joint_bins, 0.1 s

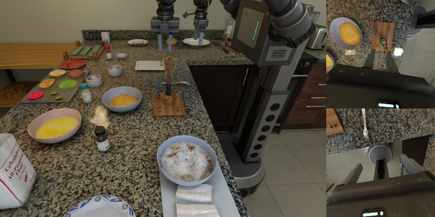R joints 131 15 -106 129 -61 27 -154, 375 -95 254, 0 0 -100, 0 -100 0, 110. L joints 130 15 -131 77 -65 47 48, 598 200 305, -2 -10 -100, -98 20 0, 30. Torso joints 806. Camera 681 1016 559, -8 -81 -58, -100 9 1

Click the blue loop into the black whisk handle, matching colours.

128 128 128 128 128 127 128 255 125 119 122 117 128 136 94 69 129
